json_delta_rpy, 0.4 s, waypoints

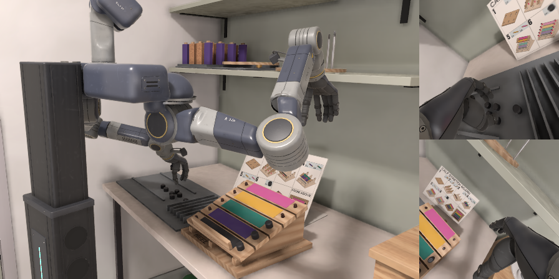R 429 -426 453, 0 0 -100, 100 0 0, 96, tips 15 -12 123, 21 106 124, 4 106 125, -13 107 122, -28 104 102. L 509 195 107, 8 4 -100, -98 -17 -8, 33, tips 15 -23 124, 23 -71 126, 6 -71 125, -10 -40 66, -22 -39 60. Base. Camera -504 -848 604, 74 64 -21, 66 -75 2

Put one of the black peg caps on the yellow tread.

{"right": {"position": {"x": 0.1, "y": 0.2, "z": -0.2}}, "left": {"position": {"x": 41.4, "y": 138.1, "z": -30.4}, "rotation": {"roll": -2.1, "pitch": 3.5, "yaw": 12.6}, "thumb": {"thumb_x": 0.2, "thumb_y": 0.8, "thumb_z": 0.1}, "index": {"index_x": 0.0, "index_y": 0.1, "index_z": 0.0}, "middle": {"middle_x": 0.0, "middle_y": -0.1, "middle_z": 0.0}, "ring": {"ring_x": -0.1, "ring_y": -0.2, "ring_z": -0.7}, "little": {"little_x": 0.3, "little_y": 0.0, "little_z": 0.0}}, "base": {"forward": 0.2, "left": -0.1, "turn_left": 0.0}}
